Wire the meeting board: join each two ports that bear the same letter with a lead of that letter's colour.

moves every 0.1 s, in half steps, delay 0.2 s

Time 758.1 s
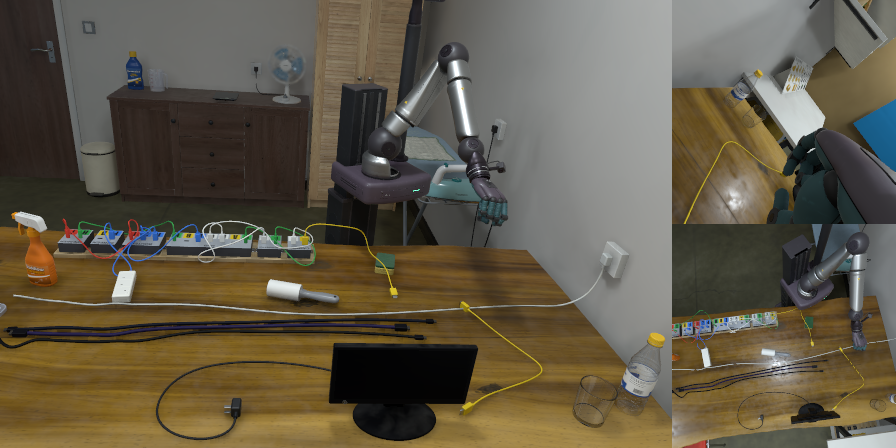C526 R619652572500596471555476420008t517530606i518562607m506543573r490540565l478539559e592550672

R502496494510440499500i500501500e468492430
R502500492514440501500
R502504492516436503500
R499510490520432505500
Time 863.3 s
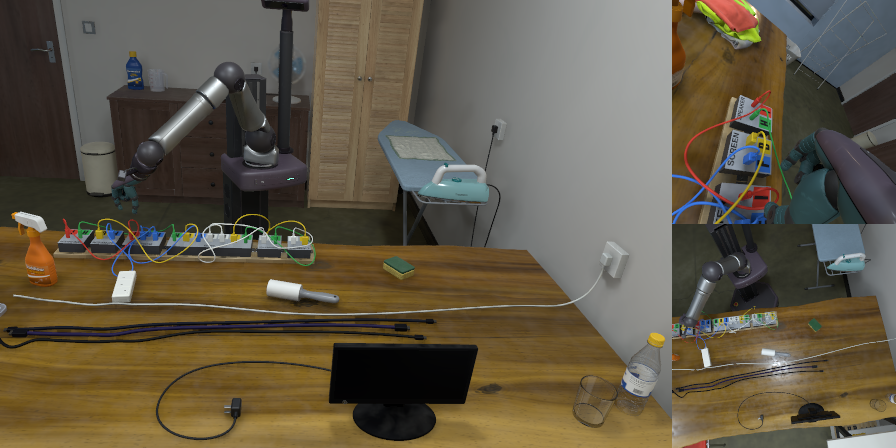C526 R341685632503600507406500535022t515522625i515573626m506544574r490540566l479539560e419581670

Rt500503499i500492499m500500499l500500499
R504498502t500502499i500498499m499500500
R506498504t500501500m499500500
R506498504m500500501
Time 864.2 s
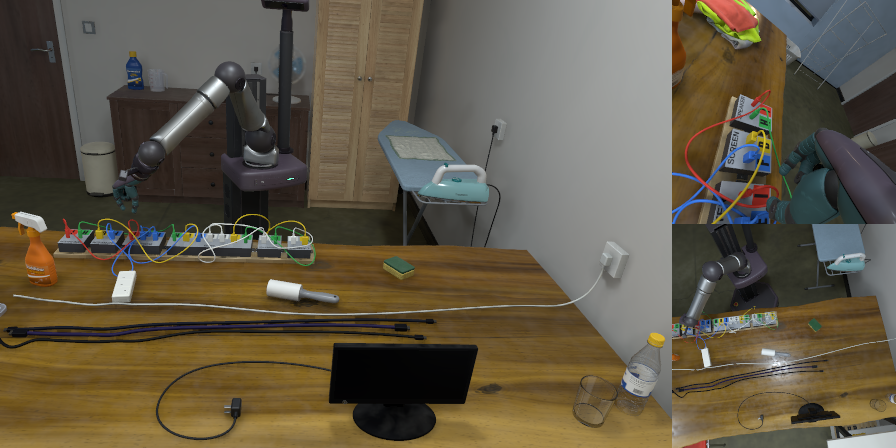C526 R342685632503600507406500535016t515525625i515568625m506544575r490540566l479539559e420581670

R500544502500502500500
R500556500e489528475
R500564500e486532471
R500564500e488534471
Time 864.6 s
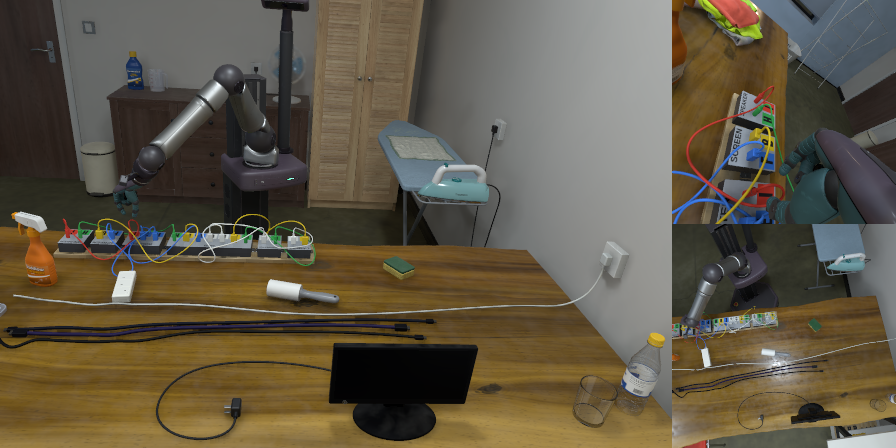C526 R342692632503600507407500536016t515525625i515568625m506544575r490540566l479539559e419584667

R500560500e490534470
R500554500498500502500e493532474
R500540500
R500526502
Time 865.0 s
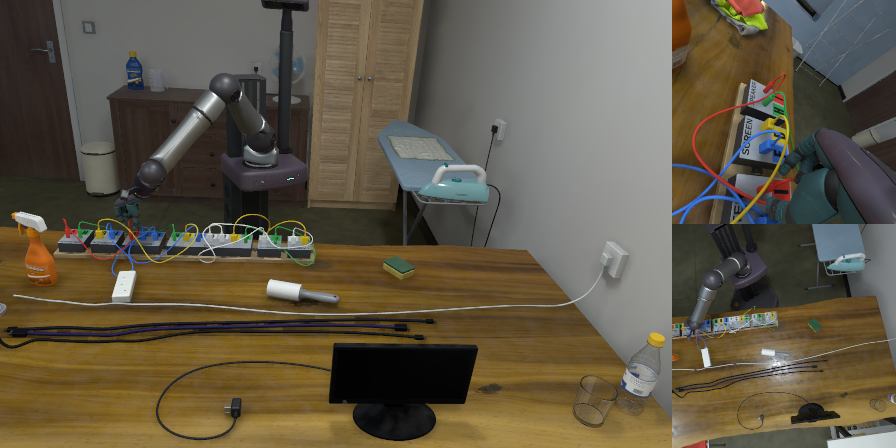C526 R342703632503600507407500536016t515525625i515568625m506544575r490540566l479539559e417590662

R502512502
R502506502
hold
hold
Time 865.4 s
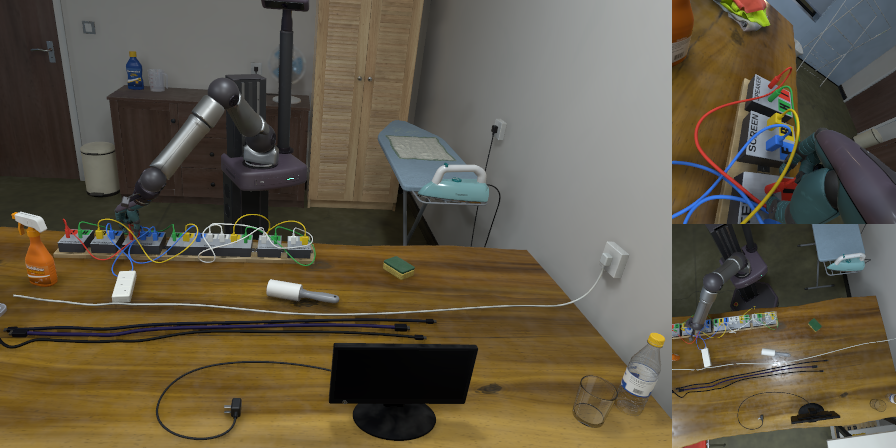C526 R341706632502600506407500536016t515525625i515568625m506544574r490540566l479539559e417592660

hold
Rt500506500i500496500
R504500500
Rt500506500
Rt500505500i500496500
Rt500505500i500496500
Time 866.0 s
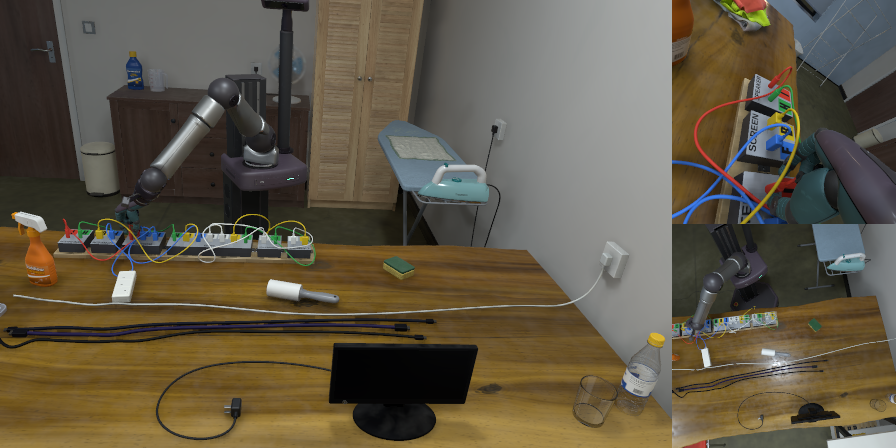C526 R342706632502600506407500536008t515531625i516564625m506544574r490540566l479539559e417592660

Rt500505500i500496500
Rt499503500i500496500
Rt499500499i500496500
Rt500499499i501496500
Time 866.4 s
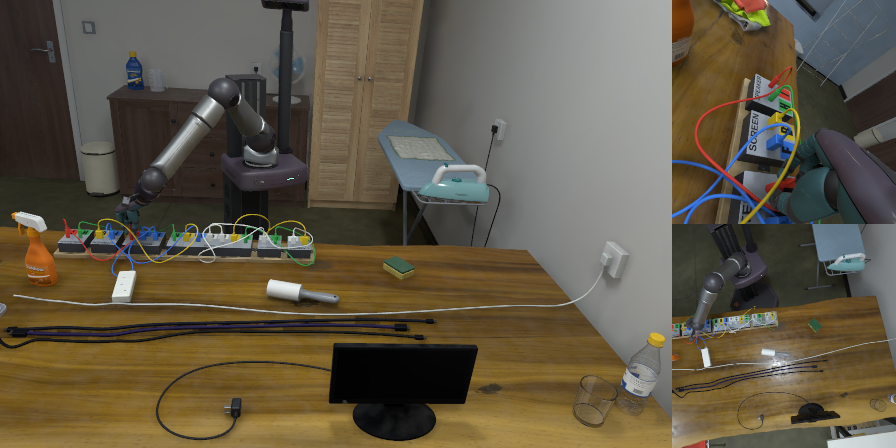C526 R342706632502600506407500536003t515534625i516560625m506544574r490540566l479539559e417592660

Rt500502499i500498500
Rt501515496i502489496m500500499r500500499l500500499
Rt503527490i504478489m500500497r500500497l500500497
Rt504534484i506470483
Rt504533484m500500497r500500497
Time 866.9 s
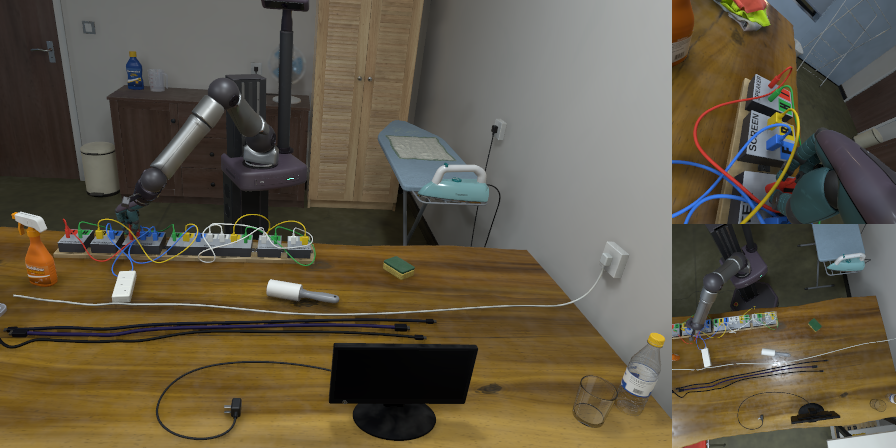C526 R342706632502600506407500536000t515535624i516557625m506544573r490540565l479539559e417592660

Rm500500497r500500497l501501498
Rm500500497l501501498
Rm500500497r500500497l501501498
Rt504533484m500500497r500500497l500500498
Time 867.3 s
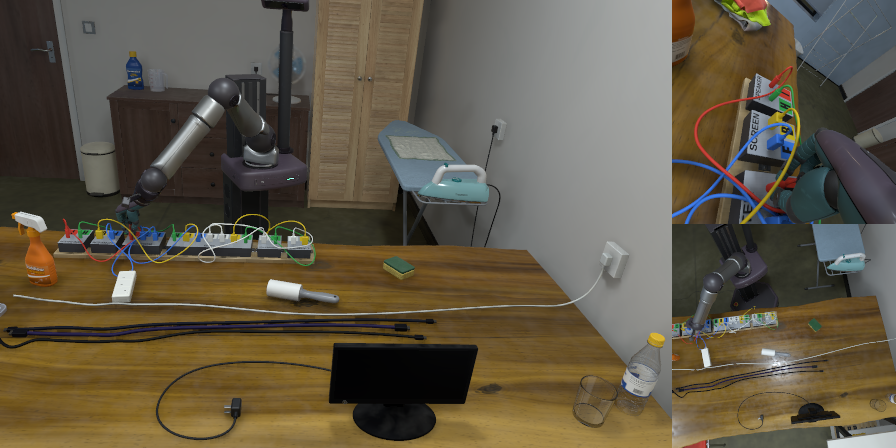C526 R342706631502600506407500536000t515537624i516557625m506545568r491540561l479540555e417592660

hold
Rm500500497r499501497l500500498
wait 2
Rm500500498r500501499l500501499
hold
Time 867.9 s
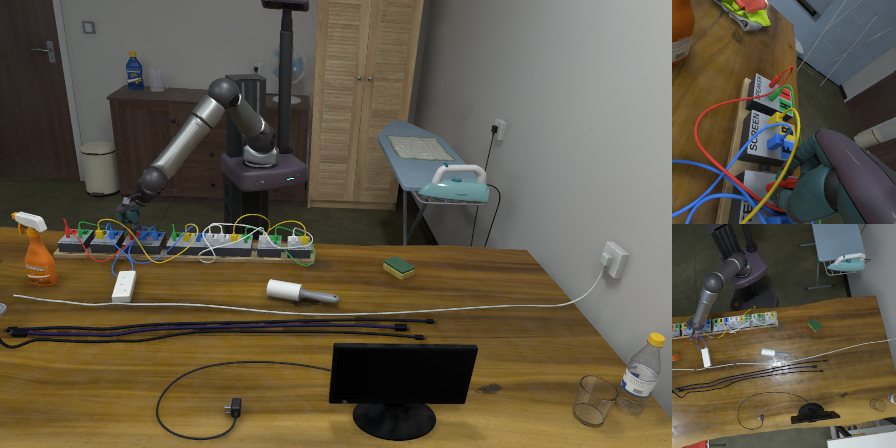C526 R342706631502600506407500536000t515537624i516557625m506545565r490541557l479540552e417592660

hold
Rr500502499
hold
R500502502
R500504502
R502508502
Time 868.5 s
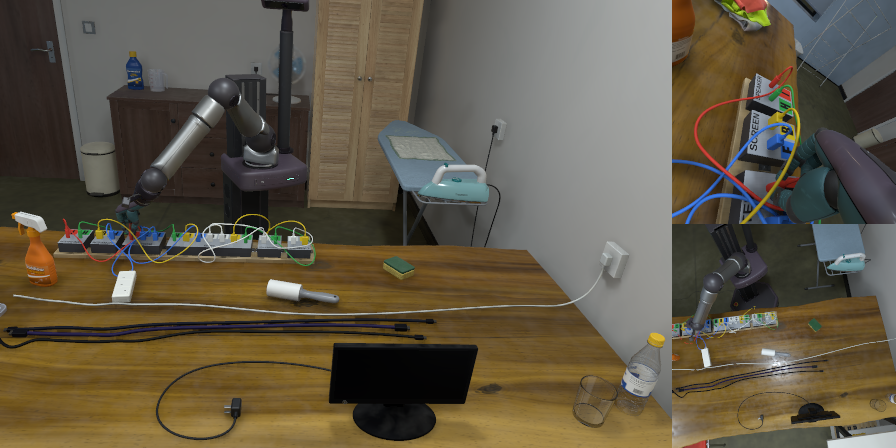C526 R342706631502600506407500536000t515537624i516557625m506545563r490543556l478541551e417592660

R502510502
hold
R502510502
hold
hold
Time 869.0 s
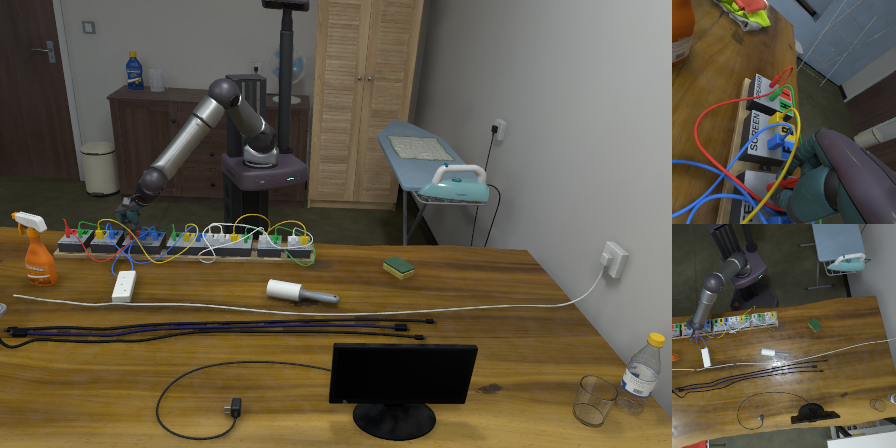C526 R342707631502600506407499536000t515537624i516557625m506545563r490543556l478541551e417593660

R500512506t505536481i506467481
R499512510t506537481i507466481
R499514510i507466480
R498516508t506537480
R500520508
R500520508
R500520508
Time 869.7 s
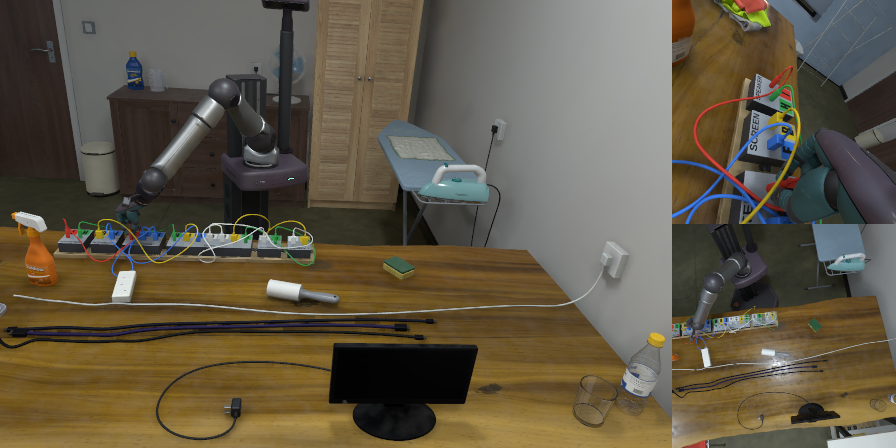C526 R342707632501600505406499535000t515537624i516556625m506545563r490543556l478541551e417593660

hold
R500520508
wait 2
R500514506
R500508504
R500504504
R500500504
R500498504
R500496504
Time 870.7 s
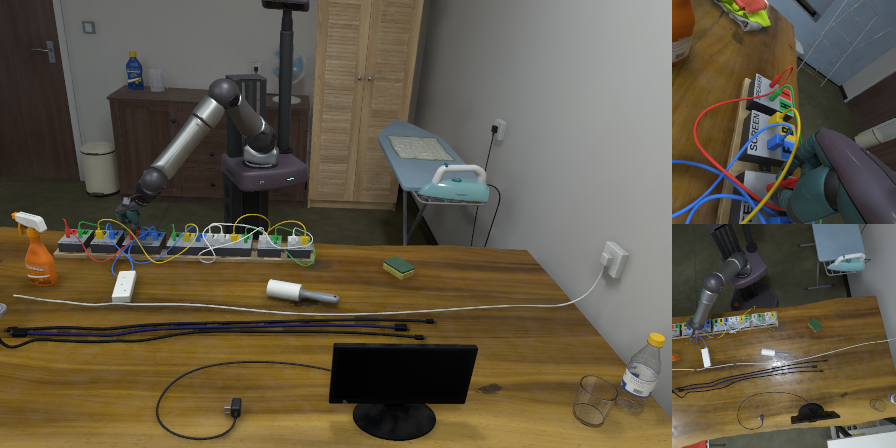C526 R342707632502600506407500535000t515537624i516556625m506545563r490543556l478541551e417593660

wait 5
R502494504
R502494502
R502492502
hold
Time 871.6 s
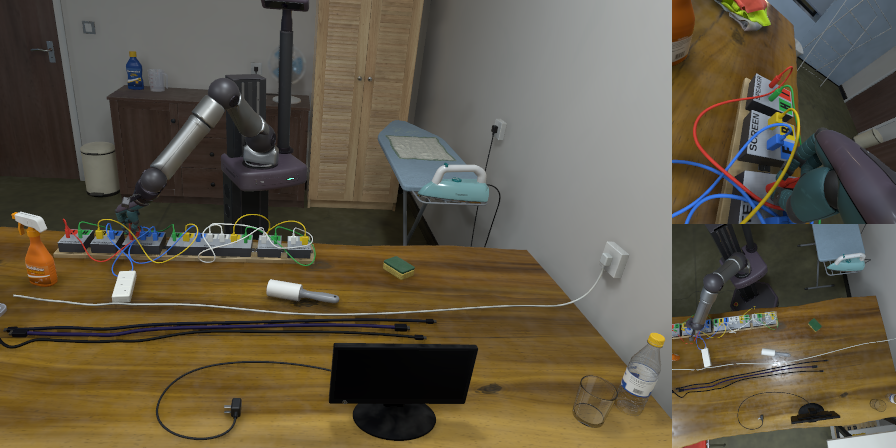C526 R342706632502600506407500536000t515537624i516557625m506545563r490543556l478541551e417592660

hold
R500492502
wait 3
R502496500t505534483i506469483r500500501
R502500500t502519492i503483492m500500503r500499502l500499501
Rt501500499i500500499m500497507r500498505l501498506
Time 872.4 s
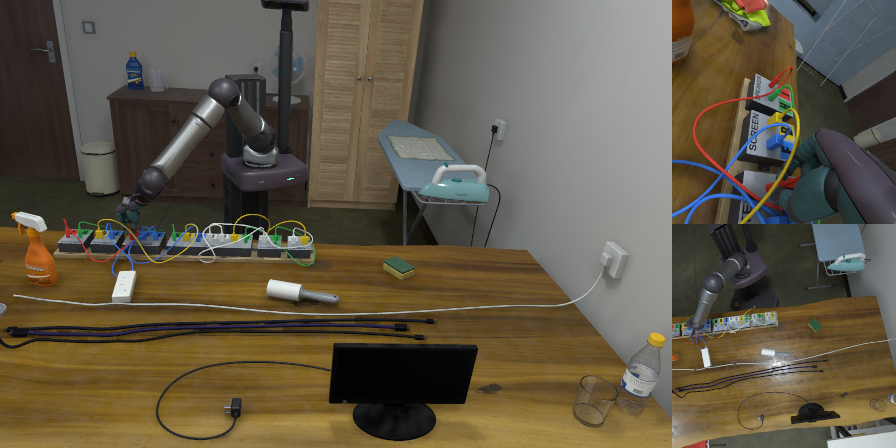C526 R342706632502600506407500536000t515537624i516557625m506545563r490543556l478541551e417592660

Rt500493500i499506500m500498510r500497509l501498507
R502494502t501493501i499506501m500499509r500498507
R502488504t500493501i499505501m500501507l500500503
R502476504t500497501r500500502l500500502
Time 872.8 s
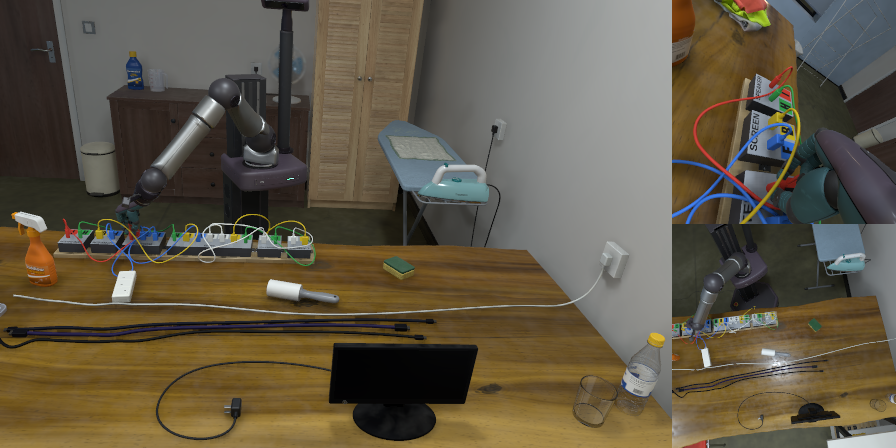C526 R342706631502600506407499536003t515534624i516561625m507543571r490540563l479539557e417592660

R500464504t500499500i500499500m499501503
R500450502t500501500i500499500m499500500
R500442502m500500499
R500440502m500500498
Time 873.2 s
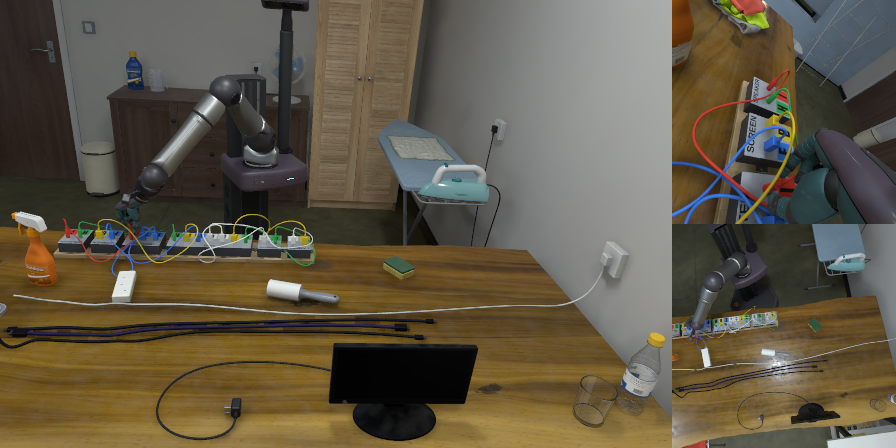C526 R342701631502600506407500536009t515529625i515564626m506544576r490540566l479539560e418589663

R500448502
R500466504
R500482502
hold
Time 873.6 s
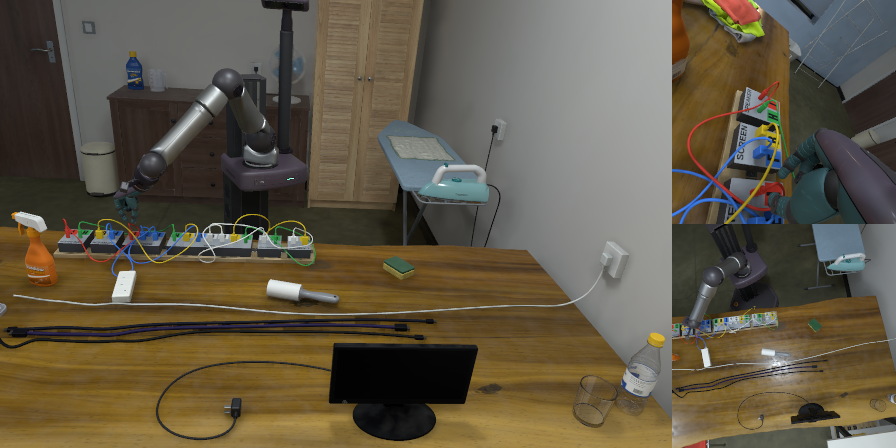C526 R342692631502600506407500536008t515530625i515563626m506544575r490540566l479539560e420584667

hold
hold
R500482504t500495500i500505500
R501462510t500483500i500517500
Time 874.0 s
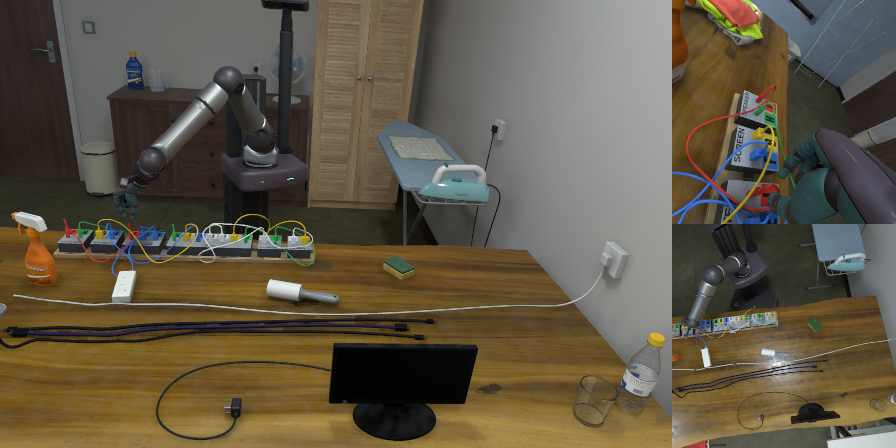C526 R342691631502600506407500536008t515530625i515563626m506544574r490540566l479539560e420584667

R496432532t500474500i500527500e505458548
R491412559
R485406589
R482416613
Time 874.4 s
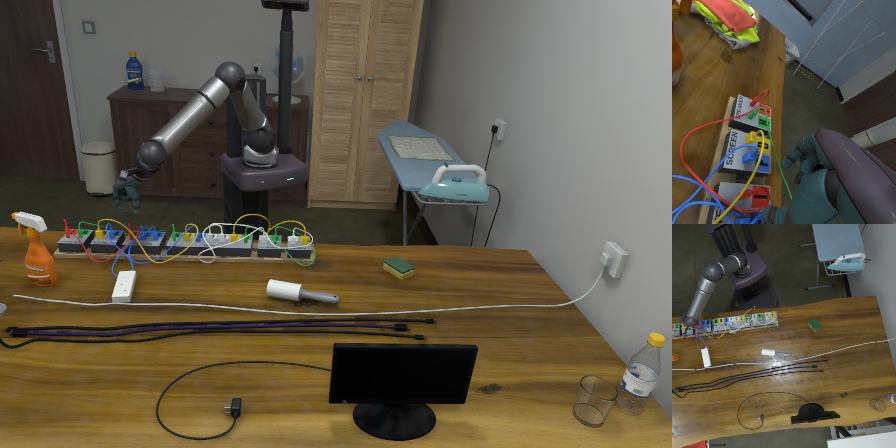C526 R341682636502600506407500536043t515508625i515587626m506544574r490540566l479539560e421578674

R479436629
R479450633
R482466619
R485476595
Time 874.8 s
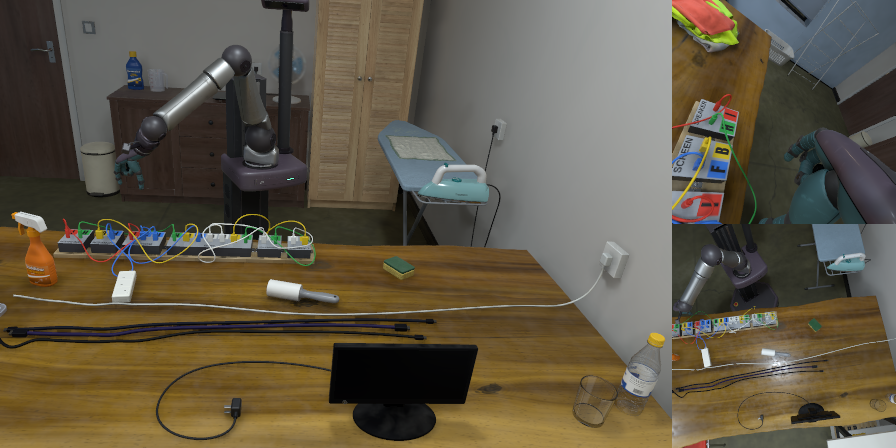C526 R338669656502600506406500535049t515503625i515591626m506544574r490540566l479539560e423568689

R491488557
R495494526
hold
hold
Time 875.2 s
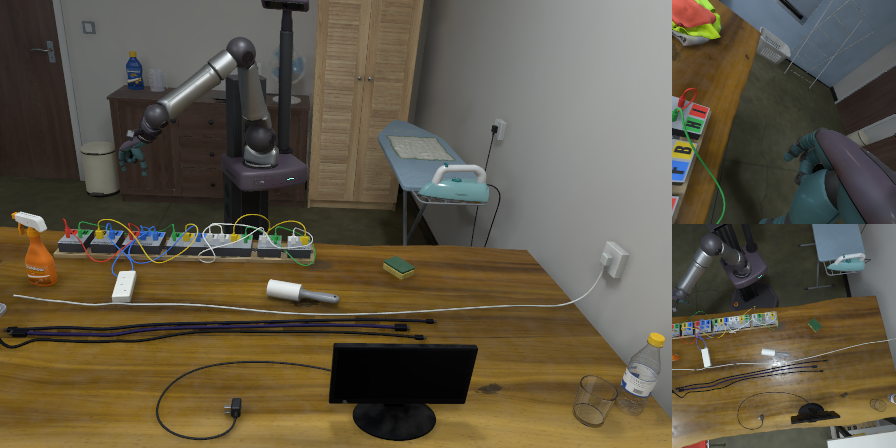C526 R335666669502600506406500535049t515503625i515591626m506544574r490540566l479539560e425565696

hold
hold
hold
R500500500
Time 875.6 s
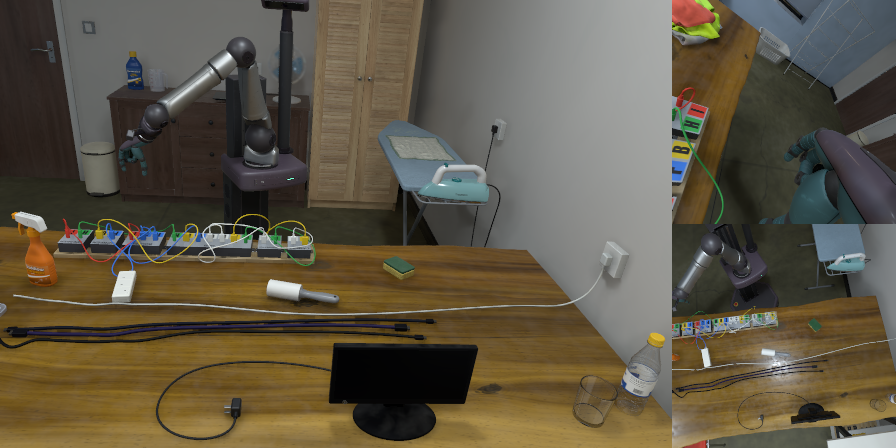C526 R335666669502600506407500536049t515503625i515591626m506544574r490540566l479539560e425565696

hold
hold
hold
hold
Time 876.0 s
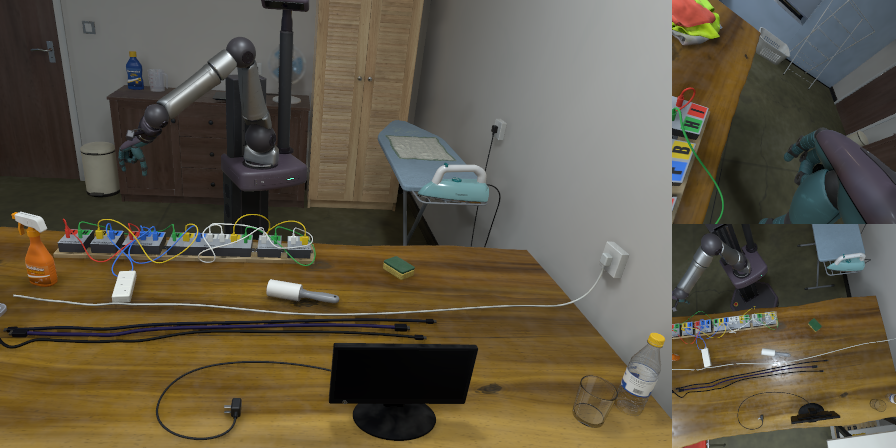C526 R335666669502600506407500536049t515503625i515591626m506544574r490540566l479539560e425565696

done
